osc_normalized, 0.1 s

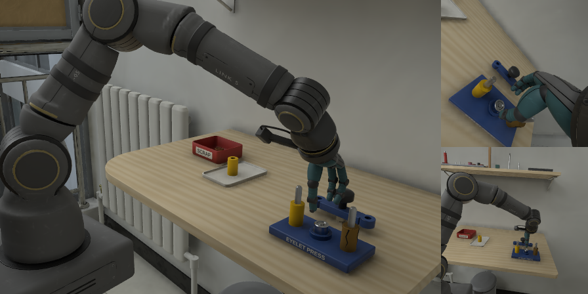R 396 -351 938, -1 0 -100, 99 -13 0, 46, tips 13 10 105, 18 68 105, 4 69 106. Base. Camera -236 -632 1255, 73 60 -32, 64 -77 2

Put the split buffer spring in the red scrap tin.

[-0.013, -0.072, 0.052, 0.000, 0.000, 0.000, -0.34, 0.000, 0.000, 0.000, 0.000, 0.000, 0.000, 0.000, 0.000, 0.000, 0.000, 0.000, 0.000]
